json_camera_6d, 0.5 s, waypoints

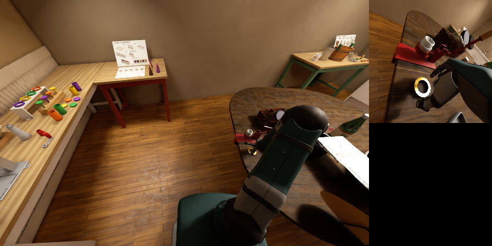R 506 196 899, 0 67 74, 64 -57 52, 48, tips 15 4 124, 15 89 126, 7 44 74. Base. Camera 846, 0 -68 -74
{"arm": {"position": [0.506, 0.196, 0.899], "rotation": [-0.771, -0.471, 0.429, 0.637, -0.568, 0.521], "gripper": 0.048, "thumb": [0.015, 0.004, 0.124], "index": [0.015, 0.089, 0.126], "middle": [0.007, 0.044, 0.074]}, "base": [0.000, 0.000, 0.000]}

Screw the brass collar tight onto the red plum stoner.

{"arm": {"position": [0.512, 0.211, 0.929], "rotation": [-0.770, -0.470, 0.431, 0.638, -0.569, 0.519], "gripper": 0.041, "thumb": [0.015, 0.010, 0.124], "index": [0.015, 0.084, 0.126], "middle": [0.007, 0.044, 0.074]}, "base": [0.000, 0.000, 0.000]}
